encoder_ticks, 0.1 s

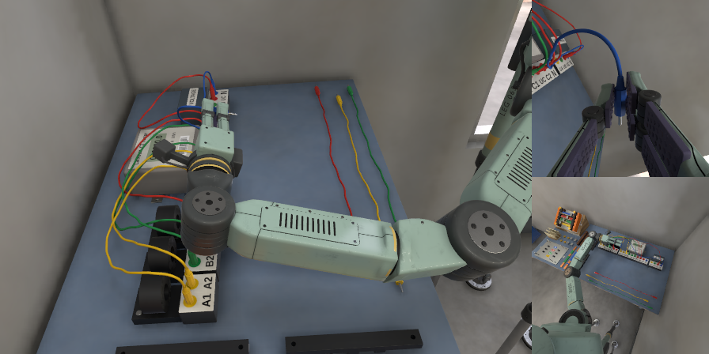R joints -31 79 70 64 21 81 9, 788 -219 229, -35 -94 1, -35 14 93, 12. Torso joints 621. Base. Camera 924 365 617, -26 -69 -68, -91 41 -6
1696,2943,2843,2778,2283,2974,2155,12,621,0,0,2048

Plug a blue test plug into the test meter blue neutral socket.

1674,2900,2825,2863,2269,2775,2111,0,621,0,0,2048
